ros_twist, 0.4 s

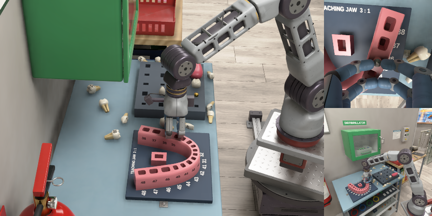R 758 -317 62, 0 -1 -100, -89 -45 0, 10, tips 19 -14 131, 18 13 131, -18 6 129, -18 -7 129. Base. Camera 1925 143 1100, -73 -32 -60, -41 91 3

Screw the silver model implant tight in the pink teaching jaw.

twist: {linear: {x: 0.008, y: 0.002, z: 0.000}, angular: {x: 0.01, y: 0.00, z: -0.52}}
gripper: {position: 0.000}
thumb: {thumb_x: 0.000, thumb_y: 0.000, thumb_z: 0.000}
index: {index_x: 0.000, index_y: 0.000, index_z: 0.000}
middle: {middle_x: 0.000, middle_y: 0.000, middle_z: 0.000}
ring: {ring_x: 0.000, ring_y: 0.000, ring_z: 0.000}
cmd_vel: {linear: {x: 0.000, y: 0.000}, angular: {z: 0.000}}
